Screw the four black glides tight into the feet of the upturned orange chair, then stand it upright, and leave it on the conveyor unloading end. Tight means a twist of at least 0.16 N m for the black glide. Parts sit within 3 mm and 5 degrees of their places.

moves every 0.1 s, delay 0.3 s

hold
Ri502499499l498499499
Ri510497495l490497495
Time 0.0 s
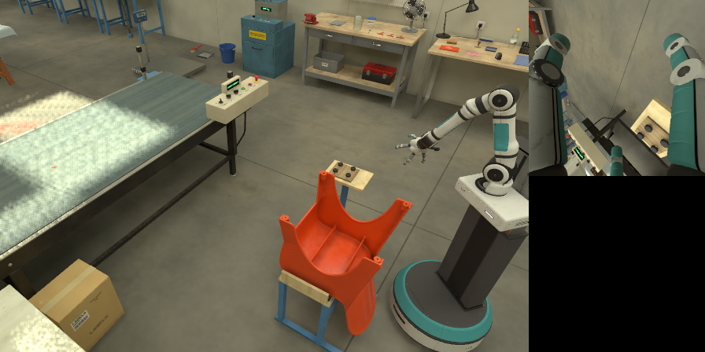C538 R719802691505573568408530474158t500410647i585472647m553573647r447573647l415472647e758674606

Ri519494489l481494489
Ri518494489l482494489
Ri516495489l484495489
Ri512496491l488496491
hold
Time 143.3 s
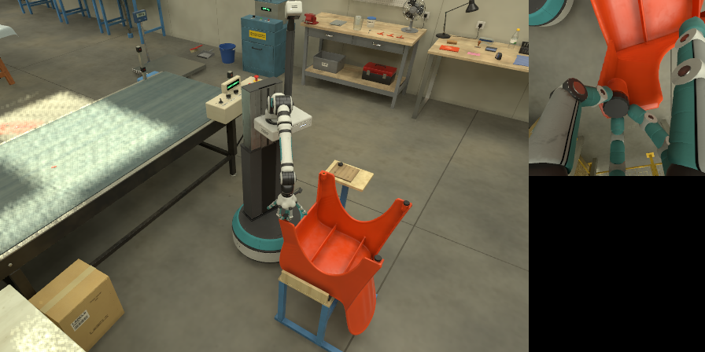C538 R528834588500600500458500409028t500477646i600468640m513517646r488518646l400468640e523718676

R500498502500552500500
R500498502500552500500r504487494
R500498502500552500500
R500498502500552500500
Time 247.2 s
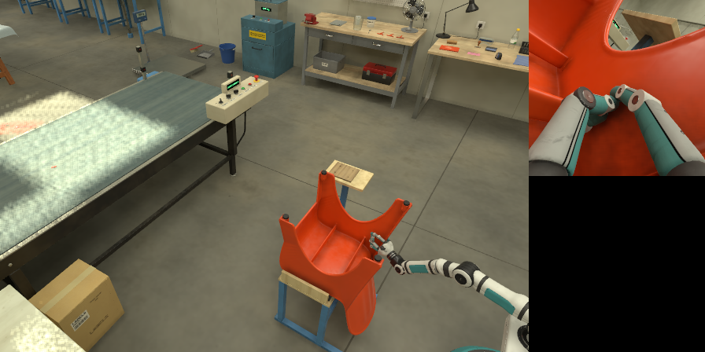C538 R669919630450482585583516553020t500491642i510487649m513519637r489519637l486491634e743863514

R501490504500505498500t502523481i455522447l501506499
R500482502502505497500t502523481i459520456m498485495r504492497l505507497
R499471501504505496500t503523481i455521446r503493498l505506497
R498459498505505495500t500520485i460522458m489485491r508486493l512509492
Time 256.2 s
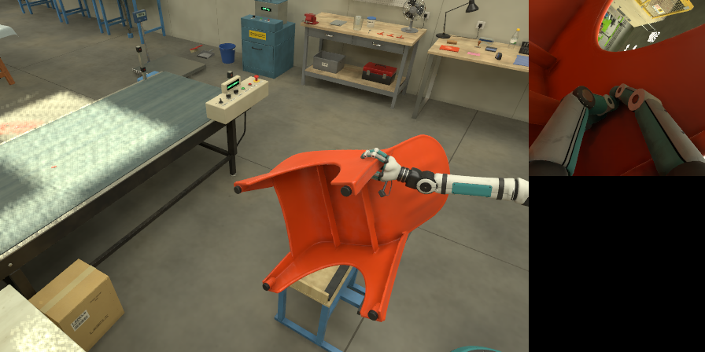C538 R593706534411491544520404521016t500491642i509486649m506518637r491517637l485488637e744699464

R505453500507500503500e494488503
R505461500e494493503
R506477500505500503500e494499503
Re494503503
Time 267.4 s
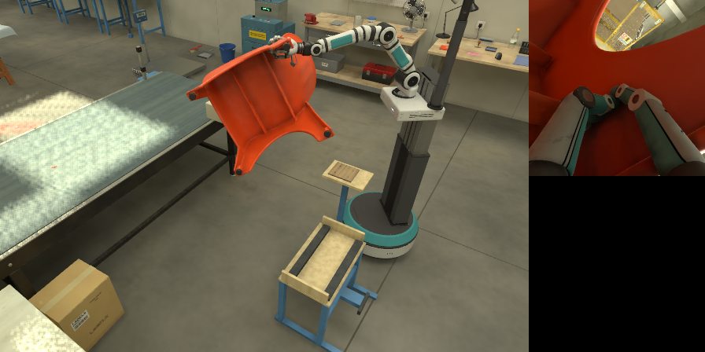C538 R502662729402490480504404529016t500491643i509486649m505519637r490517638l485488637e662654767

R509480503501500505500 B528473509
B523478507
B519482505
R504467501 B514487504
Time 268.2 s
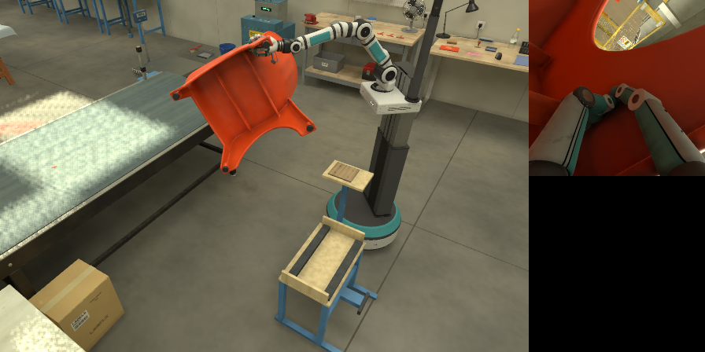C538 R479661738403491476502404529017t500490643i509486649m505519638r490517638l485487637e641653782

R503484504 B510496499
B514495498
B519493496
R502465503 B523491495
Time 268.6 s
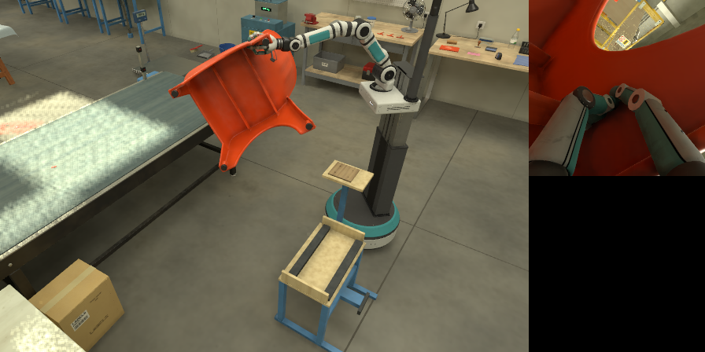C538 R479661738403491476502404529016t500491643i509486649m504519638r490517638l485488637e638654783

R504464503 B527490495
R506475504 B531489495
R506482503 B535487494
B537486494
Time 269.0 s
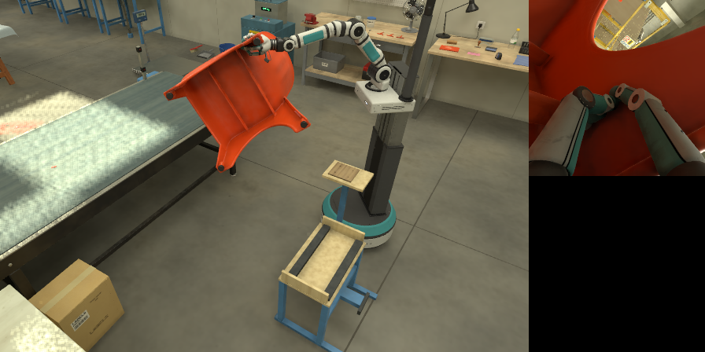C538 R468661743403492477501404529017t500490643i509486649m504519637r490517638l485487637e628654786

R502468502 B540485493
B543484493
B545483492
R506481504 B546483492
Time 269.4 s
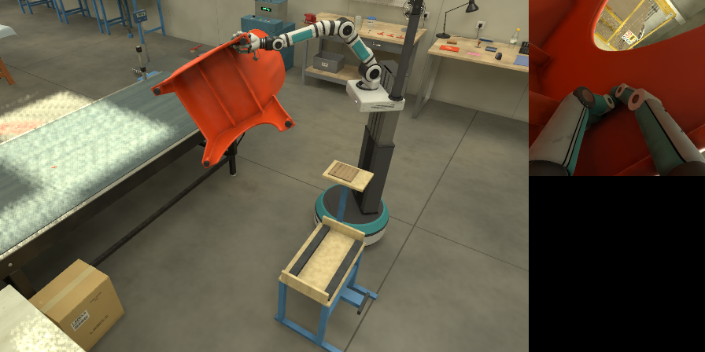C538 R451663752403492479502404528017t500490643i509486649m504519638r490517638l485487637e611654792

B547482491
B548482491
R503467502504500505500 B549482491
R506463502 B549482492
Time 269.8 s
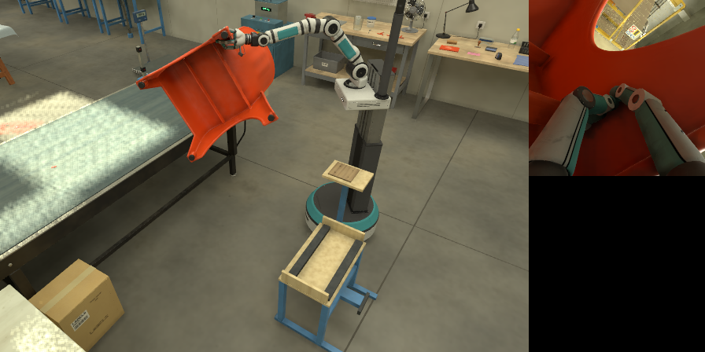C538 R431661763402491481503404529017t500491643i509486649m504519638r490517638l485488637e590654799

R508473502501500506500 B548482492
B547482492
B546483492
R503468502 B545483492
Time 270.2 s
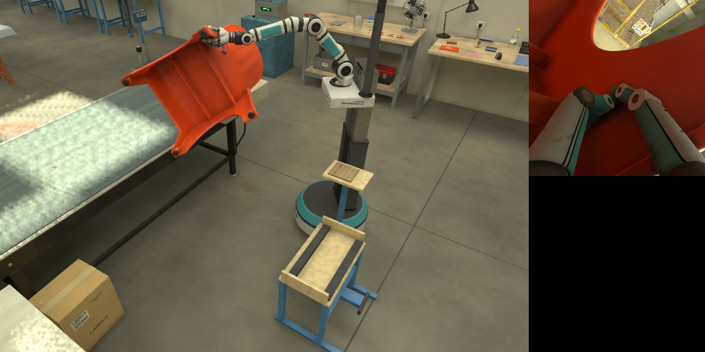C538 R408660775402491484504404528017t500491643i509486649m504519638r490517638l485488637e569653808

B543484492
R508474503 B540485493
B537486494
B534487494
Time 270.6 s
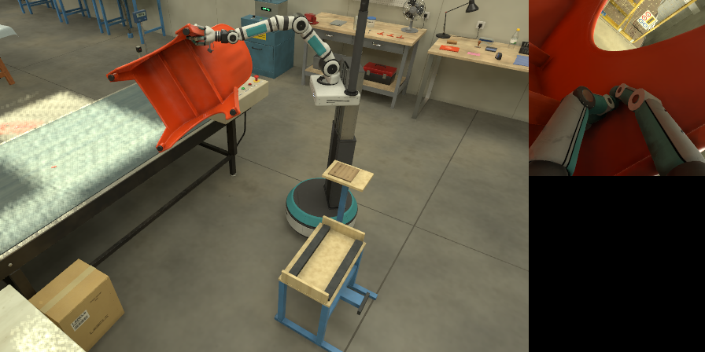C538 R386661788401491486505404529017t500490643i509486649m504519638r490517638l485487637e549654816

R503467502504501504500 B530489494
B526491495
R509474501501500505500 B523492496
R509481501 B519493497
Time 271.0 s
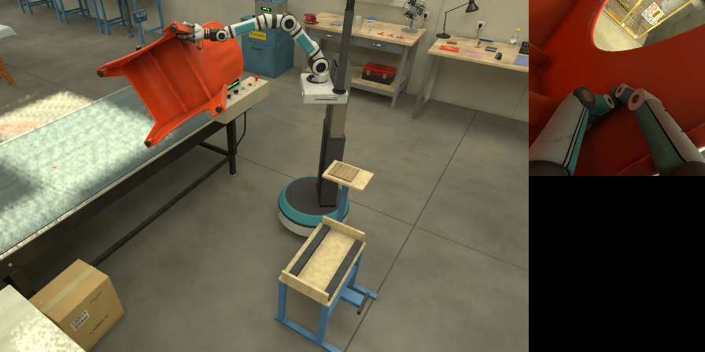C538 R370663799401491488506404528017t500491643i509486649m504519638r490517638l485488637e534654823

B514495498
R503475502502500504500 B509496499
B505498499
R508472502
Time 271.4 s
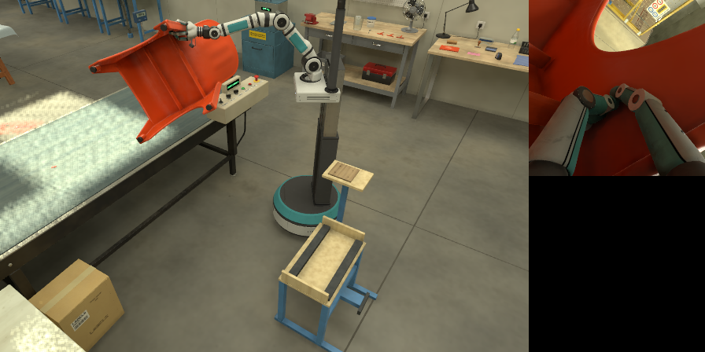C538 R361662805401490490507404528016t500491643i509486649m504519638r490517638l485488637e525654827

B503501498
B507502496
B511503494
B514504493
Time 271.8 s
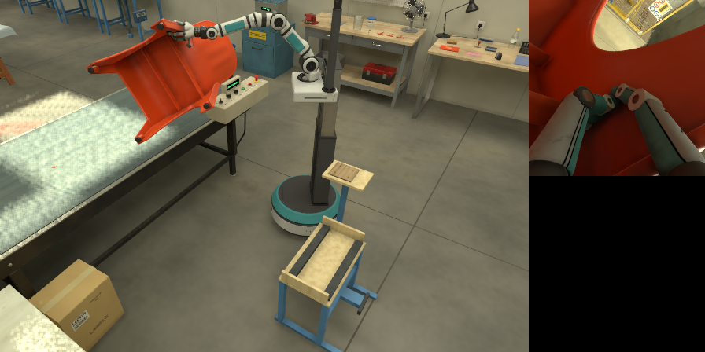C538 R360662806401490490506404528017t500491643i509486649m504519638r490517638l485488637e524653828

B518505491
B521506489
B524507487
B527507485
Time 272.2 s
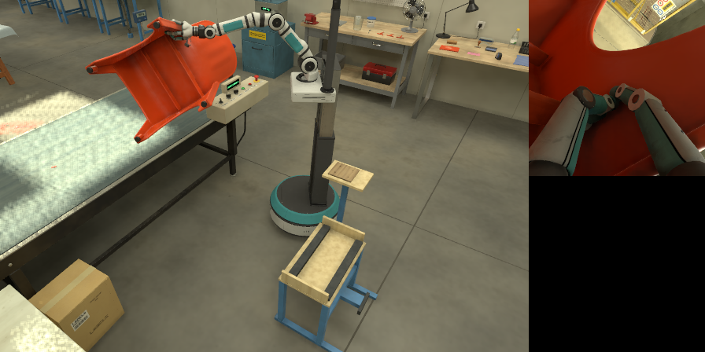C538 R353663809401492492505404529017t500490643i509486649m504519638r489517638l485487637e517654827

B531508484
B534509483
R503467502504500505500 B536510481
B538510479
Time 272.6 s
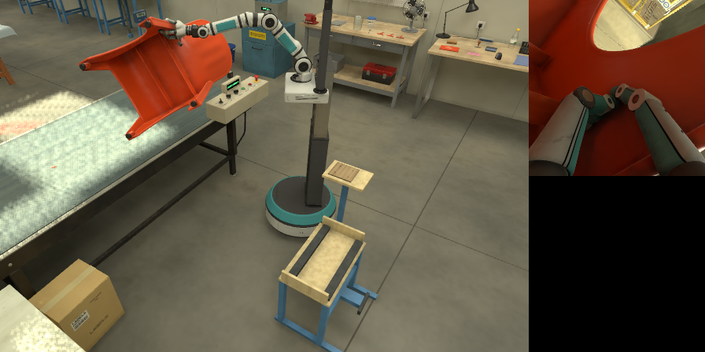C538 R342662816401491496508404528017t500491643i509486649m504519638r489517638l485488637e505654828

R506468502 B541511478
R507481503502500505500 B543511477
B545512476
R504481502 B546512476
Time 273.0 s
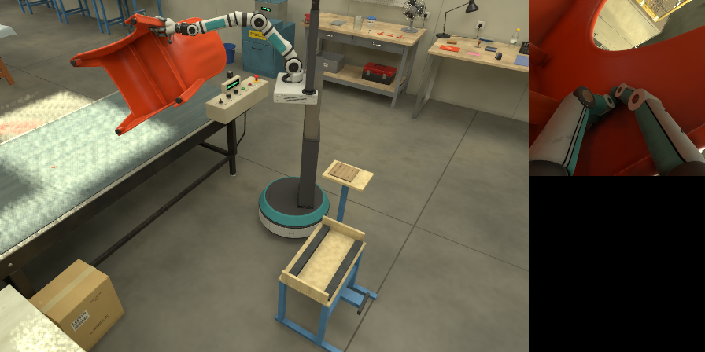C538 R325660827400491501509404527017t500491643i509486649m504520638r489517638l485488637e489654830

R504466501504500504500 B548512475
B549513474
B549513473
R507482502 B550513473
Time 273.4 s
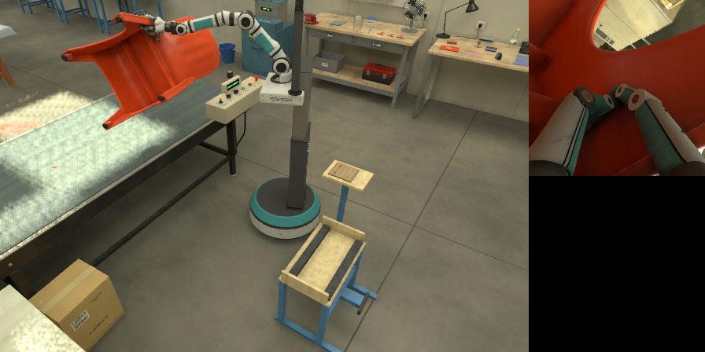C538 R305663842401491509511404527017t500491643i509486649m504519638r489517638l485487637e468654833

B550513473
B551513473
R504467500 B550513473
B550513474
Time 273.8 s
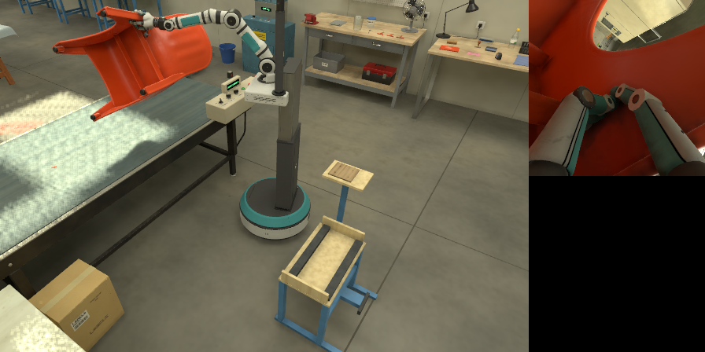C538 R286661861402490516514404525017t500491643i509486649m504520638r489517638l485488637e447654838

B549513474
R508481500503500504500 B548513475
B546512475
B545512476
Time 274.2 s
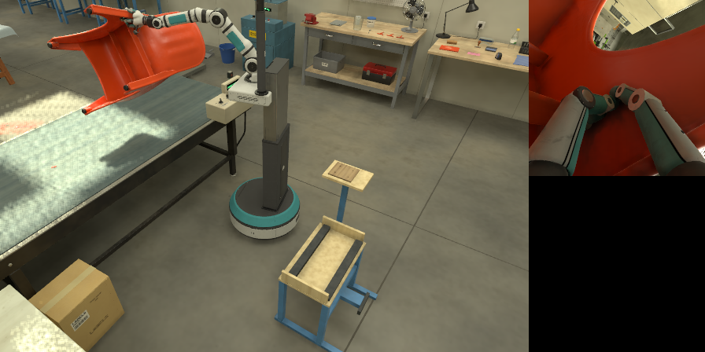C538 R266660881403491524515404524017t500491643i509486649m504520638r489517638l485488637e426653845

R505466501505500503500 B544512477
R507463500505500503500 B542511478
B539510479
R508482499503500503500 B536510480
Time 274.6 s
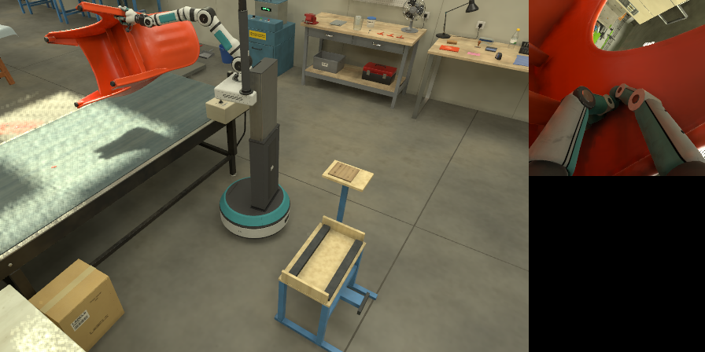C538 R250663900405491531517404523017t500491643i509486649m504520638r489517638l485487637e407654853

R506484500 B534509482
B532508483
R504466499 B529508485
B525507487
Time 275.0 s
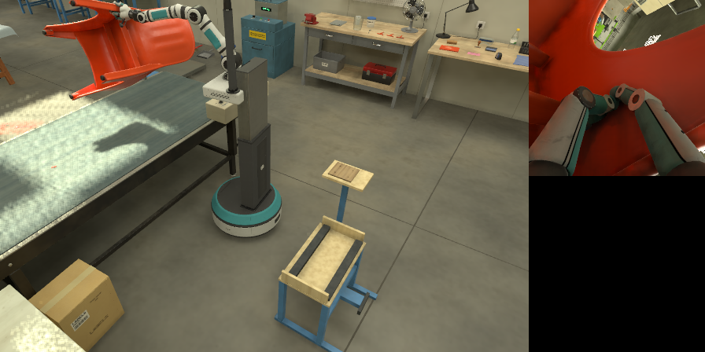C538 R239661918408490537519404522017t500491642i509487649m504519638r489517638l485488637e393654860

B522506488
R509481498 B518505490
B515505492
B512503494
